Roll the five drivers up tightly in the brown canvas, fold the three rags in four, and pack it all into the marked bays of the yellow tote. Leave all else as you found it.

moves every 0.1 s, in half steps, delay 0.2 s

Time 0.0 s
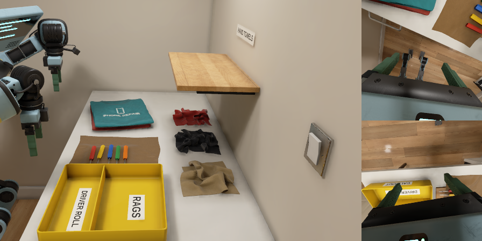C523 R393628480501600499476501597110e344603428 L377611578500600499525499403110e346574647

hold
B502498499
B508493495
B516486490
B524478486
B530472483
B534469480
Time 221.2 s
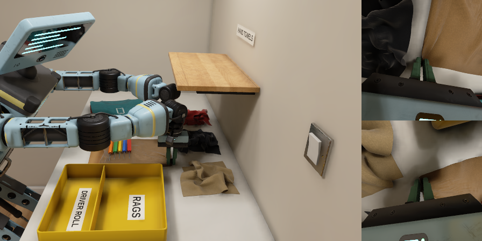C523 R499665524499600500401499490010e439611476 L493665574498600500400498490008e425612609

R497508500 L497506500
R496508499
hold
R498506499
hold
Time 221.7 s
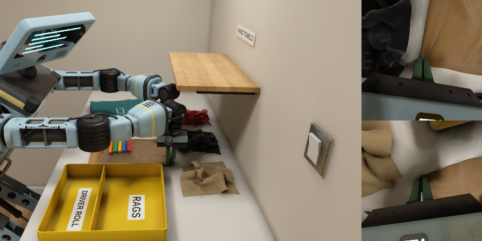C523 R498665523499600500401499490006e439611474 L492665573499600500400499490002e425612611

hold
R500508500
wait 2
R496500499499500502500 L497498500502498501500
R489490498 L492490501
R477482496 L479482500501498498500
R466476494500500500495 L464476498
R456476493500500497500 L456476496501500498500
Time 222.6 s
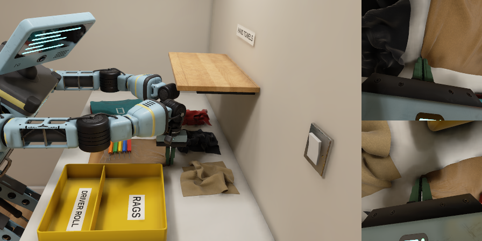C523 R497664523498600500401498490004e439611473 L491664573498600500401498490002e425611611

R454480492 L457480494
R456482493 L457482494
R458482493 L459482496
R458478493e492482466 L460480497
R461474493 L461476495
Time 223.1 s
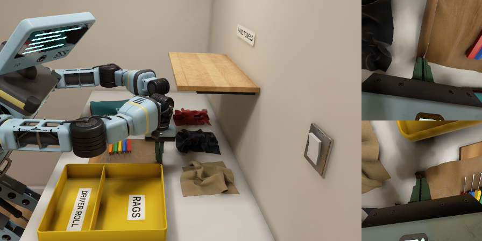C523 R486659521500600500401500490002e439608461 L481659572500600501401500489002e422609622

R464470492 L464472495500500500500e491480519
R467470492 L466470497
R474472496 L474472496
R481482497 L483482498
R491490498 L493490499
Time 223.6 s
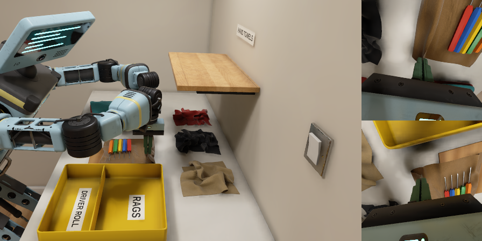C523 R476651519500600500401500490002e437603453 L470651571500600501401500489002e420605628

L497496500
hold
hold
hold
hold
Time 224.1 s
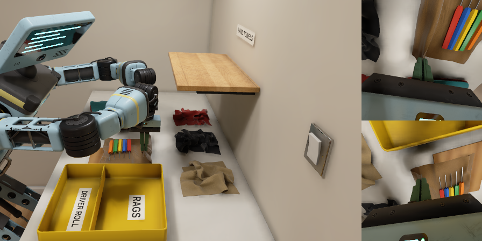C523 R474649519499600500401499490002e436602452 L468649571500600501401500489002e419604629

R494488500 L493490499
R486476498 L486478498
R476466495 L476466497498502499500
R468460494 L469462496
R464462492 L464462498
R461466493 L460468497
R457472494 L456472496e491482516
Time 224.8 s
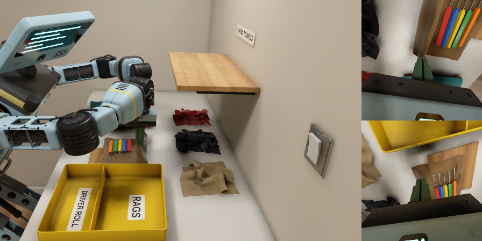C523 R469642518500600500401500490002e435599450 L463642570500600500400500490002e418601631

R453476493 L453476496e487482518
R448480492e489484479 L450480496e490484515
R447484491 L447484494
R448494492 L447494496
R448506492 L447506496
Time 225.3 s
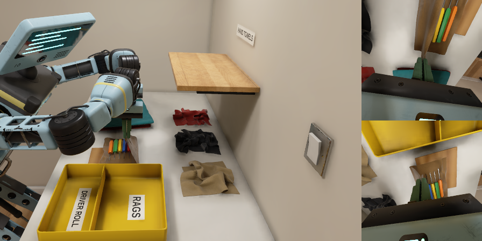C523 R457635516500600500401500490002e433596444 L451635569500600500400500490002e415597635

R451518495 L450518496
R454528494 L456528496
R461536495 L463536497
R470542498 L470544498
R479550497 L477550499
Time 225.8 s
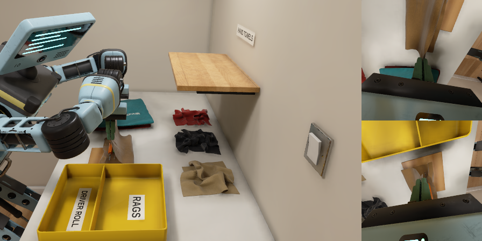C523 R443637514500600500400500490002e431597439 L437637567500600500401500490002e413598639

R484552497e499518492 L484552500e499524507
R491552498 L491554498e499520507
R494548500 L496552499
R497542500 L497544500
R500530500 L500530500
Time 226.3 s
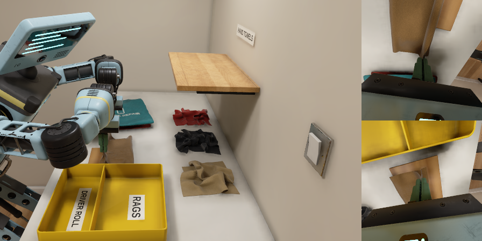C523 R438650513499600500401499490002e431602436 L432650567500600500401500490002e413604641

L500514500
R500504500
hold
hold
R498502499498500499500 L497504500
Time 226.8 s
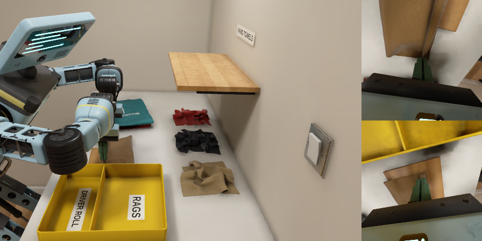C523 R437657513499600500401499490002e431606436 L431657567500600500401500490002e413608641

R497506497 L497508500
R496508499 L497510500
R496510499 L497512500
R498512499 L497514500
R498512499 L497514500
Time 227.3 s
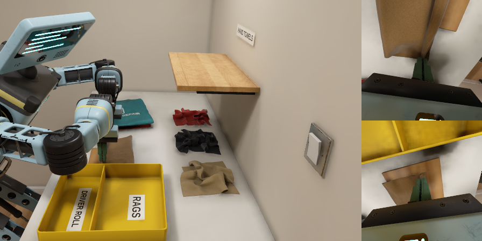C523 R436658513500600500401500490002e431606436 L431659567500600500401500490002e413609642

R501512498 L500514503
R503512500 L503516503
R506508500 L506512502
R507506501 L507506501
R513506501 L511502502
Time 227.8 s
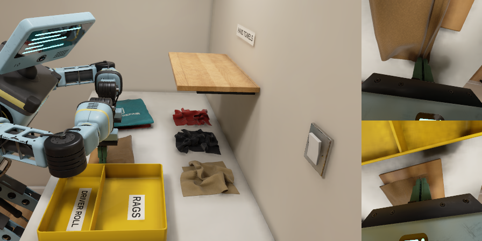C523 R437661513500600500401500490002e431608436 L431663567500600500400500490002e413611642

R516506500 L514502502
R518506500 L517502502
R517506499 L517500502
R517508499 L514500502
R516508500 L514500502
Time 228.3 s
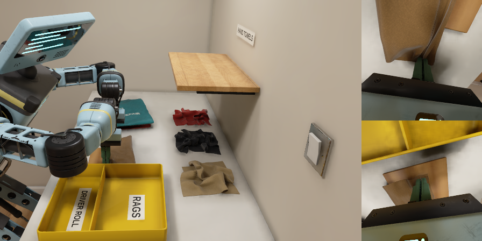C523 R440661513500600500401500490002e431608436 L434664567500600500401500490002e413612642

R513508501 L513500501
R511508499 L510500501
hold
hold
hold
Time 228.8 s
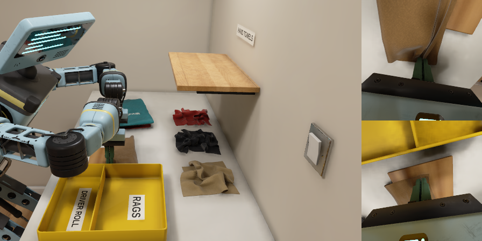C523 R443661513500600500401500490002e432609437 L437664568500600500401500490002e414612641

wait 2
R498508499
hold
R494508498
R491510498
R489510498500500500500
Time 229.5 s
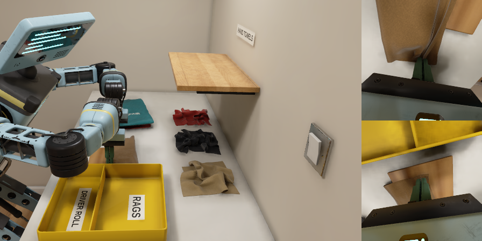C523 R443661513500600500401500490002e432609437 L437664568500600500400500490002e414612641

R489510498
R490510496
R491510498
hold
hold
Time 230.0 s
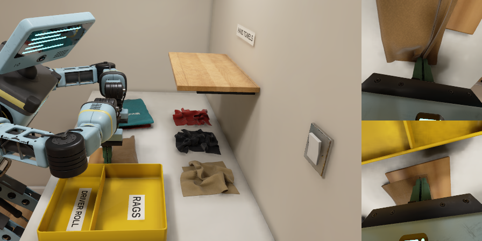C523 R441662513501600500401501490002e431609436 L437664568500600500400500490002e414612641

hold
R494508498
R493504496499498504500 L500498500
R493504496
hold
hold
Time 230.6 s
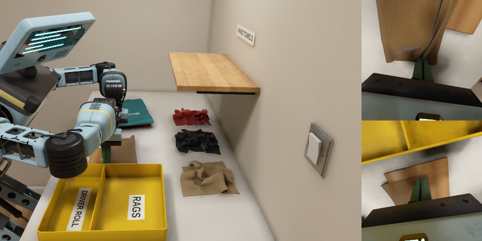C523 R440661513500600500401500489002e431609436 L437664568500600500401500490002e414612641

hold
R498504499500500500510 L499500502500498500506
R498502499500502500512 L497500500500498500512
R498500499 L497500500
R498496499 L497500500
L497500500
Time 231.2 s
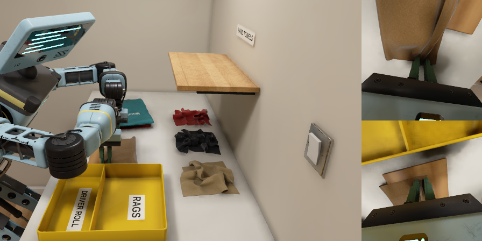C523 R439662513500600500401500490014e431609436 L437663568500600500401500489014e414612641

hold
hold
hold
R500484500e498482499 L500486500
R500468503e500478503 L500472500
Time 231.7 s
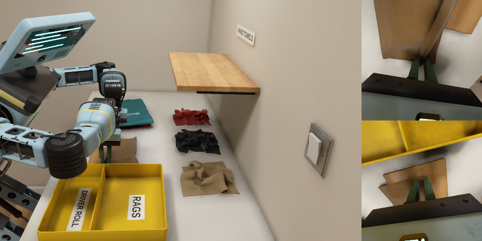C523 R439661512500600500401500490014e431609436 L436663568500600500401500489014e413612641

R499462507e502478507 L499458504500502500500
R498468511 L498454514
R497474524 L498454536e480468525
R494484534 L495460554500500500503e470478540
R491490540 L494464561e463482548
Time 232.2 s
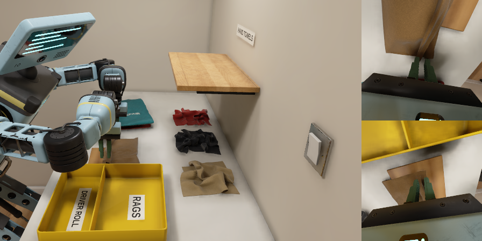C523 R439654514500600500400500490014e431604437 L436655569500600500400500490014e413608642

R493494542 L495466560e463486545
R493498544 L497466558
R493500544 L498470557502500501503
R494500537 L499478547
R495502527 L501486533
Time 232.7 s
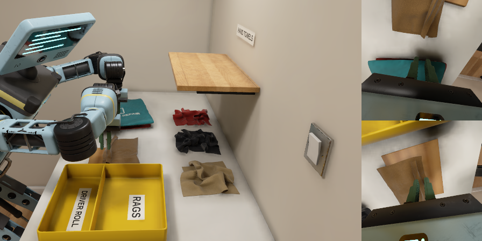C523 R437652524500600500400500490014e435602448 L435645584500600500400500490017e403603654

R498502514 L501494517500500500500
L500498506
R500500500
hold
R499500502
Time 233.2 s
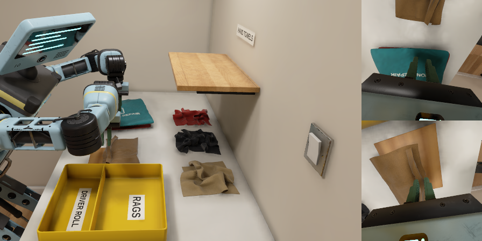C523 R436652531500600500400500490014e437602454 L435642592500600500400500490020e398602659

R496500505
R494500510
R488500516
R484502521
R484502521
R484502521
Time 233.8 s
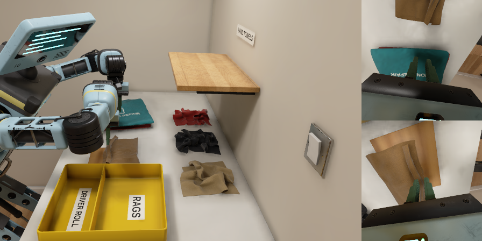C523 R434652533500600500400500490014e437602456 L435642592500600500400500490020e399602658

R484504518
R484506518
R484508515
R484510515
R482514514
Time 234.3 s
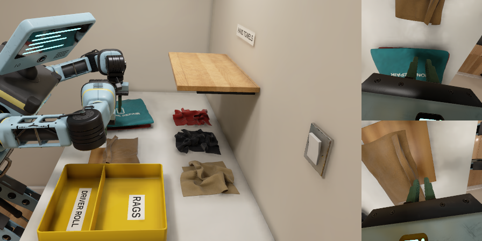C523 R429653538500600500400500490014e438602461 L435642592500600500400500490020e399602658

R484518512e502502510
R489522509
R495524506
R500524503
R506520500
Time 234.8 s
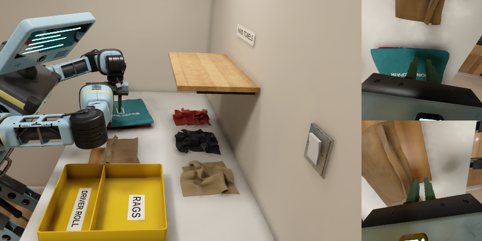C523 R426658542500600500401500490014e439603465 L434642592500600500400500490020e398602658

R516510500
R526502501
R527500502
R527502502
R527502502
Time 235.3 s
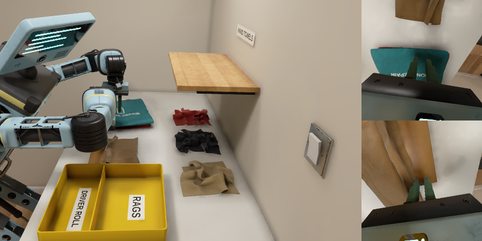C523 R429661542500600500401500490014e439606465 L434642592500600500400500490020e398602658

R524500503
R519500503
R514500502
hold
R503500500
